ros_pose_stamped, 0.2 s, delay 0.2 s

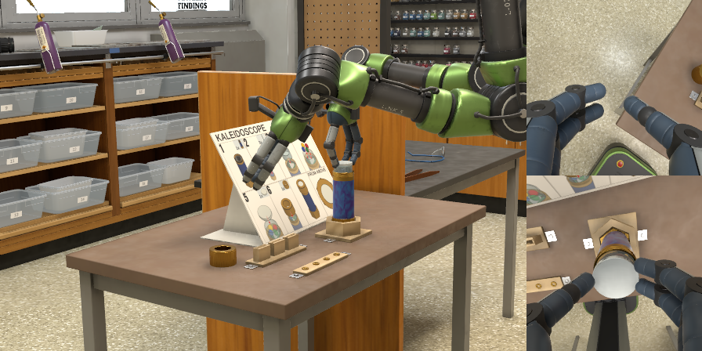R 582 -94 190, 0 0 -100, 0 -100 0, 38, tips 0 -28 145, 12 27 146, -12 28 146. L 407 425 251, 46 29 -84, 53 -85 0, 18, tips 0 18 146, 12 -17 146, -12 -17 147. Base. Camera -581 1553 540, 64 -74 -19, -76 -65 -2
right_pose: {position: {x: 0.5819, y: -0.0943, z: 0.1903}, orientation: {x: -1.000, y: -0.001, z: -0.001, w: 0.001}}
right_gripper: {position: 0.0383}
right_thumb: {thumb_x: 0.0000, thumb_y: -0.0278, thumb_z: 0.1447}
right_index: {index_x: 0.0115, index_y: 0.0274, index_z: 0.1461}
right_middle: {middle_x: -0.0115, middle_y: 0.0276, middle_z: 0.1461}
left_pose: {position: {x: 0.4071, y: 0.4251, z: 0.2511}, orientation: {x: -0.922, y: -0.264, z: -0.272, w: 0.077}}
left_gripper: {position: 0.0180}
left_thumb: {thumb_x: 0.0000, thumb_y: 0.0181, thumb_z: 0.1456}
left_index: {index_x: 0.0115, index_y: -0.0166, index_z: 0.1461}
left_middle: {middle_x: -0.0115, middle_y: -0.0174, middle_z: 0.1471}
base: {forward: 0.0000, left: 0.0000, turn_left: 0.000}

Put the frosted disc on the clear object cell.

right_pose: {position: {x: 0.5818, y: -0.0943, z: 0.1896}, orientation: {x: -1.000, y: -0.001, z: -0.001, w: 0.001}}
right_gripper: {position: 0.0475}
right_thumb: {thumb_x: 0.0000, thumb_y: -0.0333, thumb_z: 0.1450}
right_index: {index_x: 0.0115, index_y: 0.0325, index_z: 0.1462}
right_middle: {middle_x: -0.0115, middle_y: 0.0330, middle_z: 0.1463}
left_pose: {position: {x: 0.4072, y: 0.4251, z: 0.2512}, orientation: {x: -0.922, y: -0.264, z: -0.272, w: 0.078}}
left_thumb: {thumb_x: 0.0000, thumb_y: 0.0181, thumb_z: 0.1457}
left_index: {index_x: 0.0115, index_y: -0.0164, index_z: 0.1461}
left_middle: {middle_x: -0.0115, middle_y: -0.0169, middle_z: 0.1471}
base: {forward: 0.0001, left: 0.0002, turn_left: 0.000}
